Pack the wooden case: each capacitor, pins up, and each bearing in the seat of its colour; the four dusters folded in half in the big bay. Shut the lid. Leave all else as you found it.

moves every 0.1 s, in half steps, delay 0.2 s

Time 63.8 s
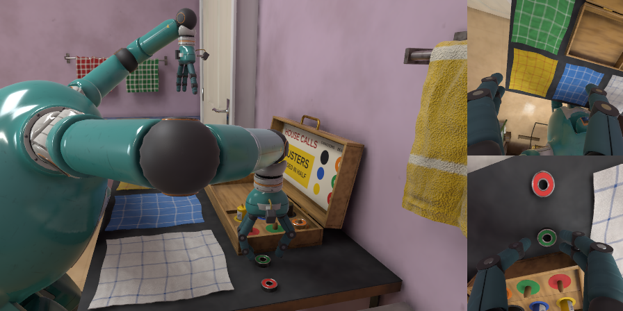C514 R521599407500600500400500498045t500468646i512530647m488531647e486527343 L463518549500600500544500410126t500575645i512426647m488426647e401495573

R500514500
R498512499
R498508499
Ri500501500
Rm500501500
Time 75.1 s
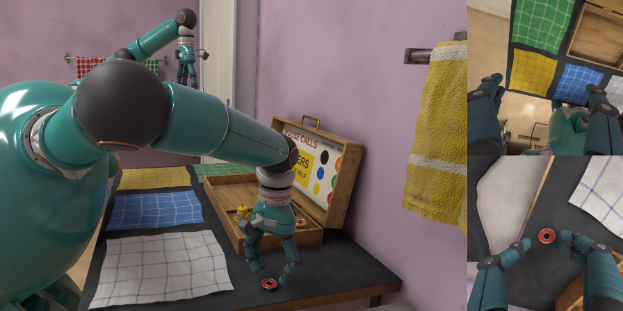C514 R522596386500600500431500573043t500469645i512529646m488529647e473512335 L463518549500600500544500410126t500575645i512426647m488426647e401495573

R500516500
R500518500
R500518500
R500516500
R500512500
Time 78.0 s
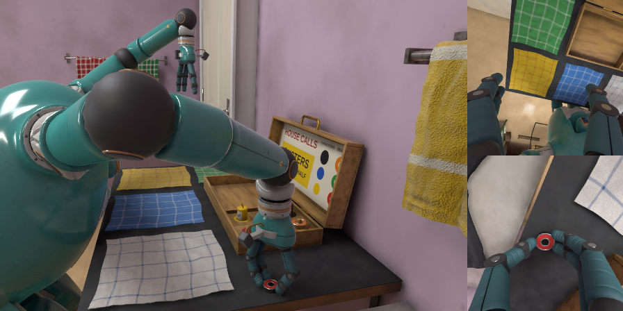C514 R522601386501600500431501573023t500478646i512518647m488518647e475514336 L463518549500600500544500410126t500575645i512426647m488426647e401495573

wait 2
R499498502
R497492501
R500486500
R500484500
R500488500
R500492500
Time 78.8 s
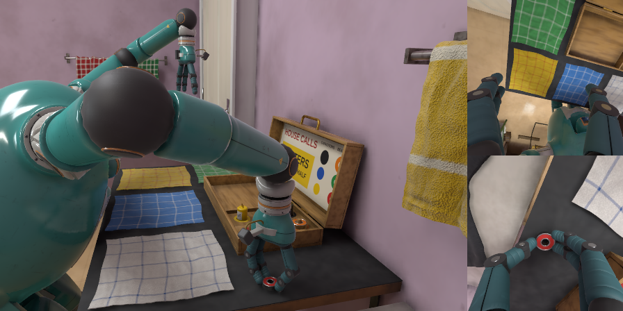C514 R522599386500600500431500573023t500478646i512518647m488518647e474513336 L463518549500600500544500410126t500575645i512426647m488426647e401495573

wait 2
R500500500
hold
R500498500
R500492504
R499482508
R497470516
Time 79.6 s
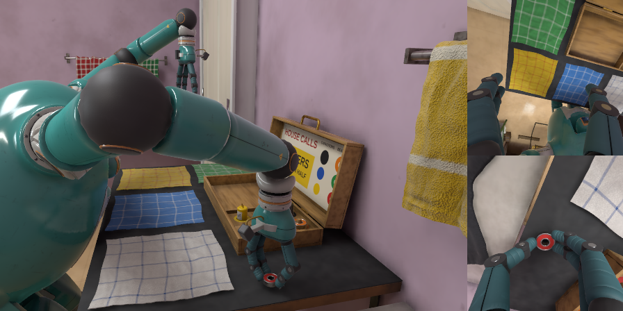C514 R522598386500600500431500573023t500478646i512518647m488518647e474513336 L463518549500600500544500410126t500575645i512426647m488426647e401495573

R497460521
R496460524
R495466526
R494474533
R494482539
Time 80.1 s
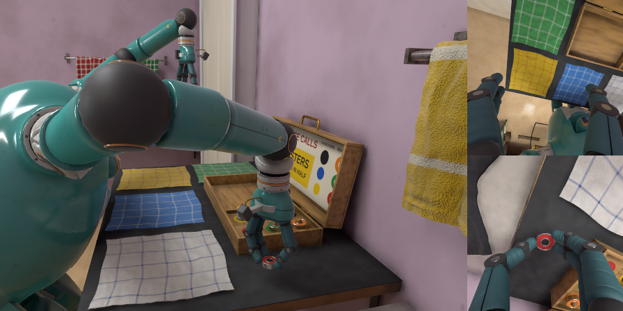C514 R521589391500600500431500573023t500478646i512518647m488518647e474512336 L463518549500600500544500410126t500575645i512426647m488426647e401495573

R492490542
R491496546
R492498549
R492498549e533526523
R490500548e533524525
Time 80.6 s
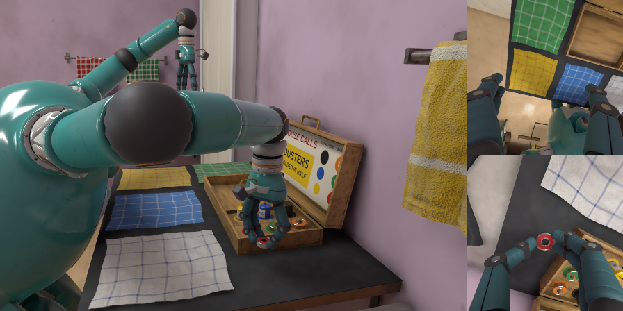C514 R519585403500600500431500573023t500478646i512518647m488518647e482520340 L463518549500600500544500410126t500575645i512426647m488426647e401495573

R490498548e532522527
R490498548
R492500549
R492502549
R493502547
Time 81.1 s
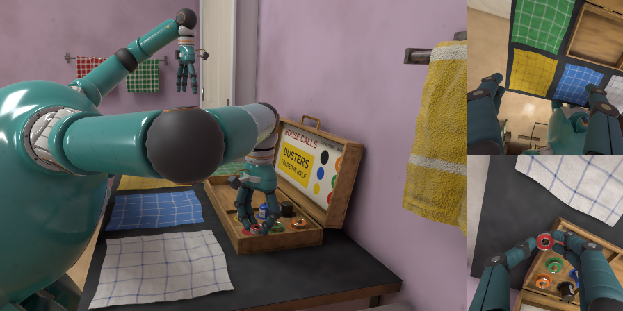C514 R516585416500600500432500573023t500478646i512518647m488518647e490526347 L463518549500600500544500410126t500575645i512426647m488426647e401495573

R494506539
R494510533
R496510524
R499508517500498500500
hold
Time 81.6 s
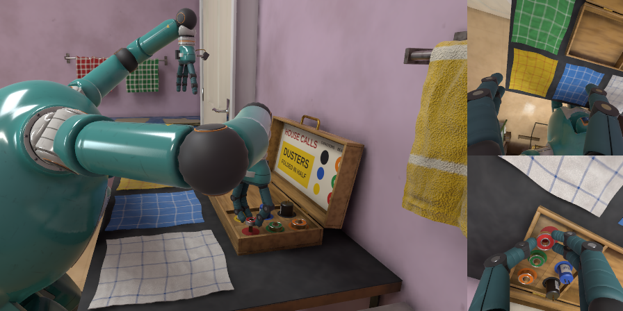C514 R515587427500600500432500573023t500478646i512518647m488518647e497532355 L463518549500600500544500410126t500575645i512426647m488426647e401495573

hold
hold
R498502499
R499504502
R499506502
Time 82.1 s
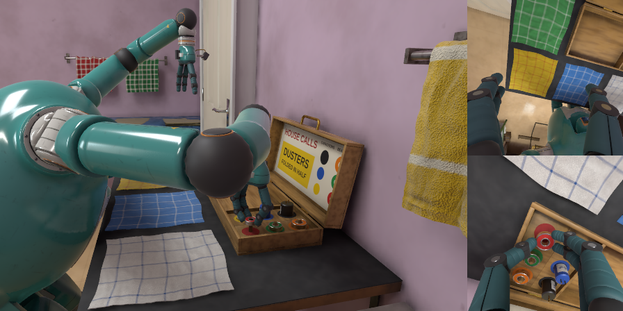C514 R515587428500600500431500572023t500478646i512518647m488518647e497533356 L463518549500600500544500410126t500575645i512426647m488426647e401495573

R499508502
R499508502
R499508502
R500510500
R500510500
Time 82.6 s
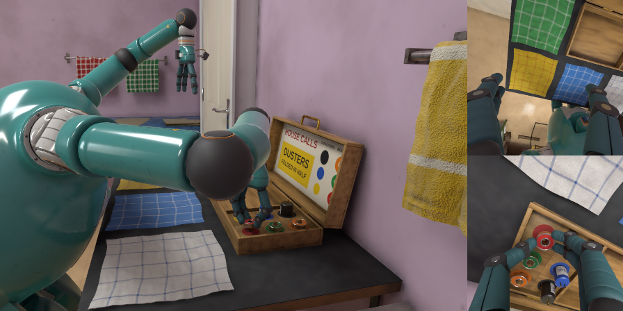C514 R514589429500600500431500572023t500478646i512518647m488518647e498534356 L463518549500600500544500410126t500575645i512426647m488426647e401495573

R499510502
R499510502
R499508502
R499508502
hold
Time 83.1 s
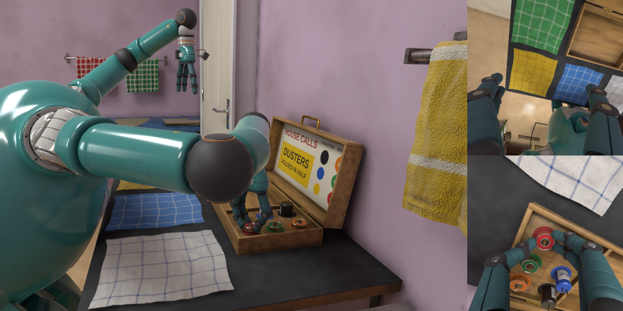C514 R515592428500600500431500572023t500478646i512518647m488518647e497535356 L463518549500600500544500410126t500575645i512426647m488426647e401495573

R499504502
hold
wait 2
Rt500506498i500496498m500495498
Rt500501500i500499500m500499500
Rt500499500i500502500m500502500
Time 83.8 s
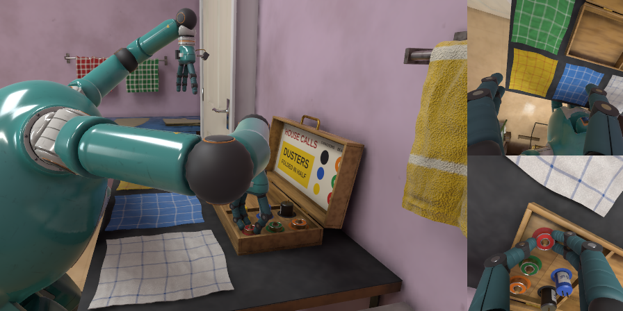C514 R515593428500600500431500572023t500478646i512518647m488518647e497535356 L463518549500600500544500410126t500575645i512426647m488426647e401495573

Rt500498500i500503500m500503500
Rt500497500i500504500m500504500
Rt500496500i500506500m500506500
Rt500496499
Rt500499500
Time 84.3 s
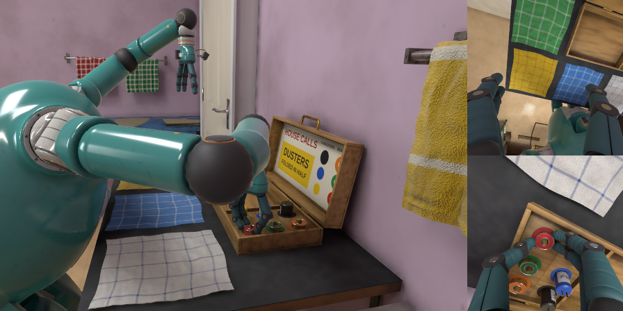C514 R514593429500600500431500572030t500474646i512521647m488522647e498535356 L463518549500600500544500410126t500575645i512426647m488426647e401495573

Rt500501500
hold
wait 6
R500490500
R500480500
R500466500
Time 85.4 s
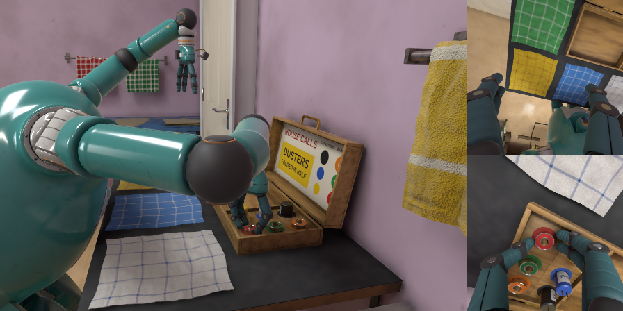C514 R514593429500600500431500572035t500473646i512525647m488526647e498535356 L463518549500600500544500410126t500575645i512426647m488426647e401495573

R497458497
R495456496500492500500
R490458493499484502500
R487458490499478502500
R487460490500478500500
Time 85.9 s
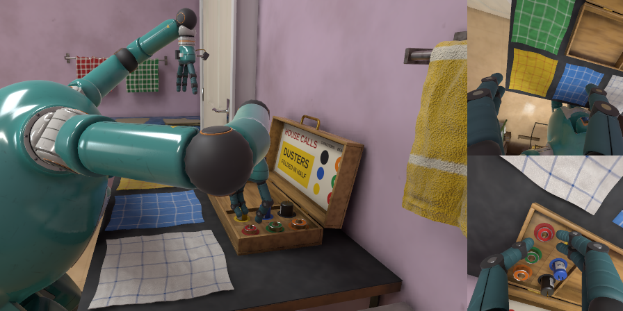C514 R514583428500600500428500569035t500473646i512525647m488526647e497530356 L463518549500600500544500410126t500575645i512426647m488426647e401495573

R487464490500480500500
R489470491500482500500
R492478494500486500500
R495486496500490500500
R498494499
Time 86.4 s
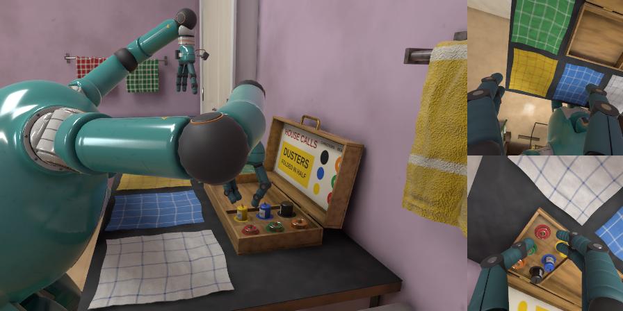C514 R510573426500600500416500555035t500473646i512525647m488526647e495526353 L463518549500600500544500410126t500575645i512426647m488426647e401495573

R498498499
hold
R500500500
hold
hold
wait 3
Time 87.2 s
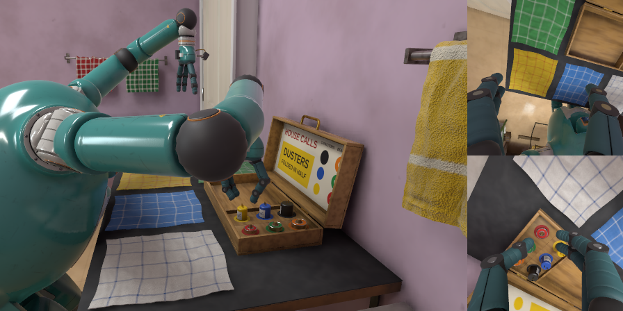C514 R510572425500600500415500552035t500473646i512525647m488526647e495526353 L463518549500600500544500410126t500575645i512426647m488426647e401495573

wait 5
Rt500493502i500507502m500507502
Rt500478505i500522504m500522504
Rt500464502i500538502m500536502
Rt500460497i500539498m500536498
Rt500474496m500527496
Rt500485496i500515496m500516496
Rt500493498m500508498
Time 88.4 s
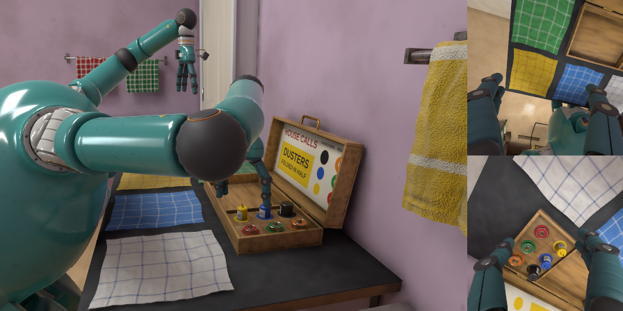C514 R510572425500600500415500552119t500431647i512567649m488566649e495526353 L463518549500600500544500410126t500575645i512426647m488426647e401495573

hold
Rt500500499i500499500m500499500 Lt500499500i500501500m500501500
R497500503500498500500t500511500i500491500m500490500 L499504497500496500500t500491500i500509500m500509500
R489500506500494500500t500513500i500488500m500488500 L495512491500492500500t500488500i500512500m500512500e491494500
R480502511500490500500t500512500i500489500m500489500 L492524483500484500500t500489500i500511500m500511500e484492502
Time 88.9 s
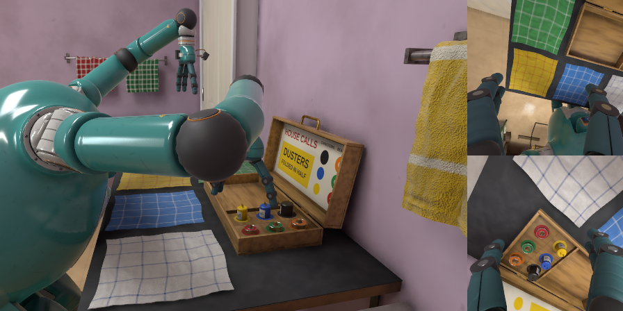C514 R510572425500600500415500552125t500428646i512570647m488570647e495526353 L463518549500600500545500411126t500572646i512429647m488429647e401495573

R471502516500486500500t500508500i500489500m500490500 L488532477500478500500t500492500i500511500m500511500e483496504
R466504518500484500500t500506500i500489500m500489500 L485538474500474500500t500493500i500511500m500511500
R465504520500484500500t500505500i500489500m500489500 L486538472500472500500t500494500i500511500m500511500
R465502520500484500500t500506500i500489500m500489500 L488540473498472499500t500494500i500511500m500511500
R466502518500484500500t500507500i500489500m500489500 L488540473498472499500t500494500i500511500m500511500
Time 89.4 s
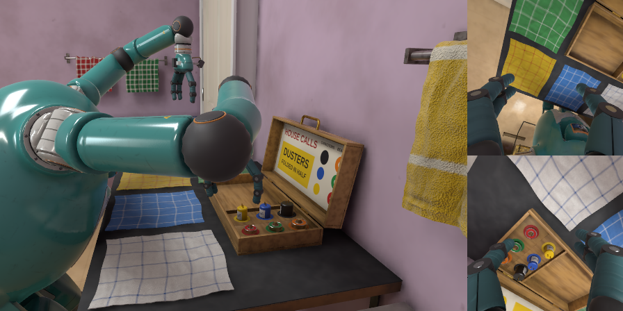C514 R502572430500600500409500541092t500443646i512552647m488552647e497527356 L460527542500600500563500422093t500557646i512447647m488447647e397494574

R465504520499484502500t500508500i500489500m500489500 L486538472500472500500t500493500i500511500m500511500
R465504520499484502500t500508500i500489500m500489500 L486538472500472500500t500492500i500511500m500511500
R466504518500484500500t500509500i500488500m500488500 L486540472499472502500t500491500i500512500m500512500
R466504518500484500500t500509500i500488500m500488500e512500523 L486540472499472502500t500491500i500512500m500512500
R465502520500484500500t500509500i500495500m500494500 L487538470500472500500t500491500i500510500m500510500e497500501
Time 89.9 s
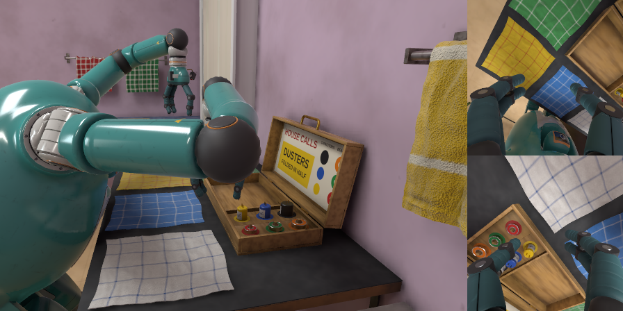C514 R492573435500600500404500526065t500454646i512536647m488536647e501530362 L456537535500600500581500441067t500547646i512464647m488464647e396496576

R465502520500484500500t500511500i500494500m500494500 L486538472500472500500t500491500i500506500m500506500e498498499
R466502518500484500500t500512500 L486538472500474500500t500489500i500504500m500504500
R466506518500484500500t500501499i500497499m500497499 L488540473500472500500t500488500
R465504520500484500500t500504499i500494499m500495499 L488538473498472499500t500493498i500507498m500507498
R465502520500484500500t500505500i500499500m500499500 L486538472498472499500t500496500i500500499m500500499
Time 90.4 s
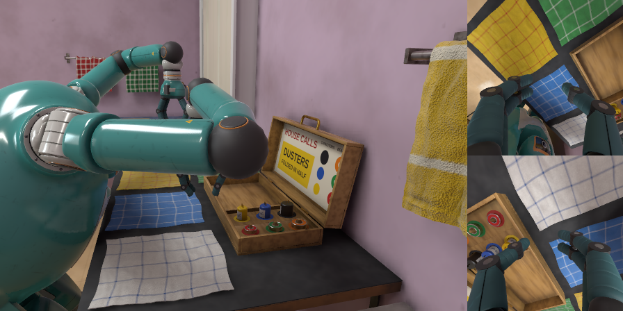C514 R483574440501600500401501511042t500468646i512527647m488527647e505531371 L453548527500600501594500465041t500532646i512474647m488474647e397497575

R465502520499484502500t500505500i500498500m500498500 L486538472500472500500t500498500i500499500m500499500
R466504518499484502500t500508499i500496499m500495499 L486538472500474500500
R466504518500484500500t500501500i500500499m500500499 L486540472499472502500
R465504520500484500500i500502500m500502500 L486538472499472502500
R465504520500484500500 L488538473500472500500
